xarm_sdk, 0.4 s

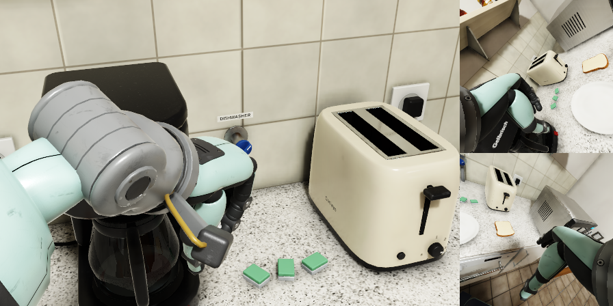R 379 55 1165, 0 0 -100, 100 0 0, 96, tips 15 -12 123, 21 106 124, 4 106 125, -13 107 122. L 395 491 1150, 24 18 -95, -97 10 -22, 23, tips 17 -6 125, 20 -44 118, 5 -45 116, -9 -31 78. Camera 73 291 1445, 76 44 -48, 49 -87 -2
right.set_servo_cartesian([379.5, 55.4, 1165.2, 180.0, 0.1, 90.0])
right.set_gripper_position(850)
right.move_thumb(14.9, -12.0, 123.1)
right.move_index(21.1, 105.6, 124.2)
right.move_middle(3.9, 106.3, 125.3)
right.move_ring(-12.6, 106.7, 121.6)
left.set_servo_cartesian([395.1, 491.1, 1149.8, -167.0, 11.5, -93.3])
left.set_gripper_position(202)
left.move_thumb(17.2, -6.3, 124.9)
left.move_index(20.3, -43.6, 118.2)
left.move_middle(4.8, -44.5, 116.3)
left.move_ring(-8.9, -30.5, 77.7)

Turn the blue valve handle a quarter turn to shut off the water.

right.set_servo_cartesian([380.0, 55.8, 1164.7, 180.0, 0.1, 90.0])
left.set_servo_cartesian([435.9, 499.2, 1112.3, -154.5, 29.7, -96.4])
left.set_gripper_position(200)
left.move_index(20.3, -43.5, 118.1)
left.move_middle(4.8, -44.1, 116.2)
left.move_ring(-8.8, -30.6, 77.7)
